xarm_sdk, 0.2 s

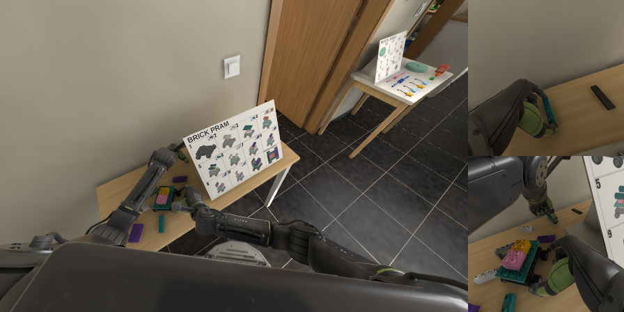R 309 266 786, -3 74 -67, 100 3 -1, 55, tips 21 -1 124, 14 93 125, 6 44 73, -10 41 65, -22 40 59. L 530 315 785, 26 -23 -94, -70 -72 -2, 38, tips 15 -10 124, 16 -82 126, 7 -43 66, -9 -40 59, -21 -40 53. Base. Camera 94 9 1424, 59 7 -81, 11 -99 0
right.set_servo_cartesian([309.0, 266.5, 786.1, -178.9, -47.8, 90.7])
right.set_gripper_position(486)
right.move_thumb(20.7, -1.5, 123.8)
right.move_index(14.5, 93.0, 124.9)
right.move_middle(6.4, 43.8, 73.1)
right.move_ring(-9.8, 40.5, 64.8)
right.move_little(-21.6, 39.7, 58.8)
left.set_servo_cartesian([530.4, 314.6, 785.4, -178.9, -20.5, -44.6])
left.set_gripper_position(340)
left.move_thumb(14.6, -9.6, 124.4)
left.move_index(15.6, -82.5, 125.7)
left.move_middle(6.6, -43.4, 65.8)
left.move_ring(-9.5, -40.4, 58.5)
left.move_little(-21.2, -40.0, 53.2)
base.move(0.0, 0.0, 0.0)

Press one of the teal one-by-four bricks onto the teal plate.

right.set_servo_cartesian([309.7, 267.2, 782.1, -179.6, -47.5, 91.1])
right.set_gripper_position(349)
right.move_thumb(15.1, 2.7, 124.1)
right.move_index(14.7, 91.4, 125.2)
right.move_middle(6.4, 43.8, 72.4)
right.move_ring(-9.9, 40.5, 64.2)
right.move_little(-21.4, 39.7, 58.9)
left.set_servo_cartesian([528.6, 318.8, 804.2, -179.9, -20.4, -43.8])
left.set_gripper_position(211)
left.move_thumb(16.1, -28.3, 122.3)
left.move_index(17.0, -63.6, 123.4)
left.move_middle(6.6, -43.9, 63.4)
left.move_ring(-9.6, -41.0, 57.5)
left.move_little(-21.0, -40.5, 52.2)
